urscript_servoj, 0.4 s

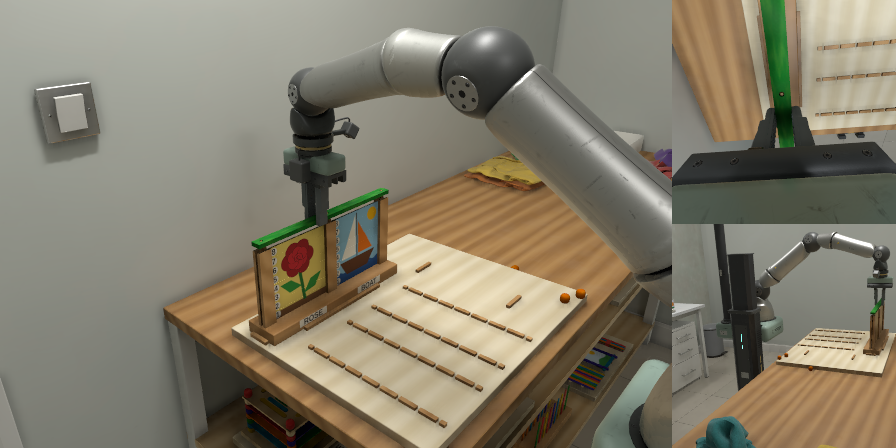R joints 74 46 -29 65 22 74 -103, 47 -640 208, 0 0 -100, -2 100 0, 19. Torso joints 487. Base. Camera 667 26 593, -65 -64 -40, -70 72 -2
servoj([1.2903, 0.8015, -0.5124, 1.1400, 0.3767, 1.2917, -1.7938])
rq_move(211)
set_torso([0.487])
set_base([0.000, 0.000, 0.0000])

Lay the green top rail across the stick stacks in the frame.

servoj([1.2906, 0.8080, -0.5078, 1.1554, 0.3792, 1.2699, -1.7996])
rq_move(255)
